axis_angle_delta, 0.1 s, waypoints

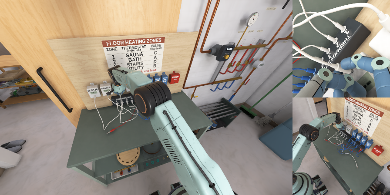R 703 216 176, 37 3 -93, 93 9 37, 18, tips 0 28 100, 11 2 133, -12 1 133. Base. Camera 52 186 685, 72 -21 -66, -28 -96 0

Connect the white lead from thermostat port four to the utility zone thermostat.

position: 0.4 -0.1 0.2; rotation: 0.13 -0.67 0.73 0.3; gripper: 0.4; thumb: 0.0 0.0 0.0; index: -0.9 0.1 -0.5; middle: 0.7 0.2 -0.3
base: 0.0 0.0 0.0
